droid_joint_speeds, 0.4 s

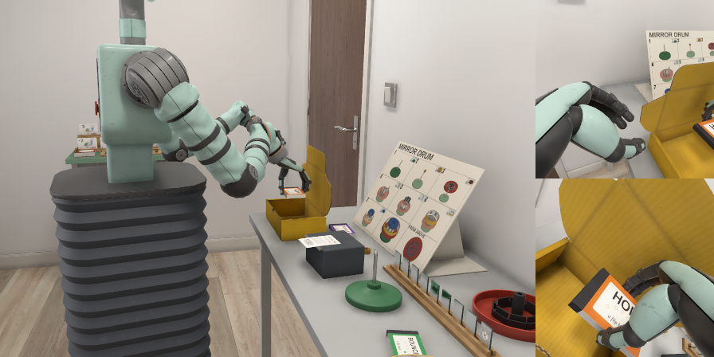R joints 37 2 -47 89 31 -114 101, 457 31 124, 0 -2 -100, 99 -14 0, 52, tips 13 6 104, 17 70 105, 3 71 105. L joints 19 19 20 96 97 -105 42, 479 256 218, -10 -74 -67, -99 13 0, 24, tips 13 -21 104, 18 -58 105, 3 -58 105. Torso joints 356. Base. Camera -92 -1267 515, 33 91 -24, 94 -34 0

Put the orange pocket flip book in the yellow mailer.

[0.02, -0.03, 0.00, -0.05, -0.01, 0.02, 0.00, 0.54, 0.000, -0.008, 0.003, 0.001, 0.005, 0.002, 0.000, 0.000, 0.000, 0.00, 0.00, 0.00, 0.00, 0.00, 0.00, 0.00, 0.71, 0.000, 0.000, 0.000, 0.000, 0.000, 0.000, 0.000, 0.000, 0.000, 0.000, 0.000, 0.000, 0.000]
